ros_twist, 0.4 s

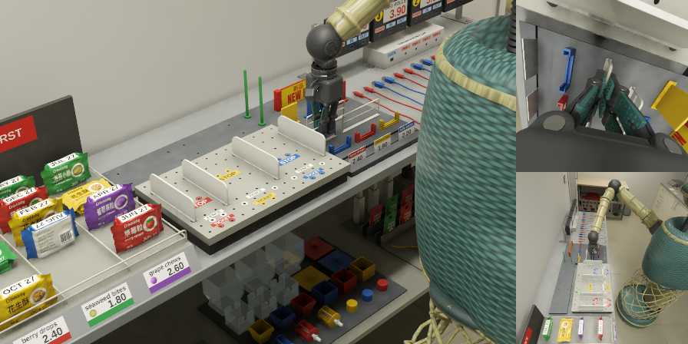R 628 -146 9, -1 0 -100, 100 -3 -1, 3. Camera -571 1155 975, 64 -57 -52, -68 -73 -4

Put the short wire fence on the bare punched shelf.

twist: {linear: {x: -0.001, y: -0.001, z: 0.093}, angular: {x: 0.00, y: 0.00, z: 0.00}}
gripper: {position: 0.000}
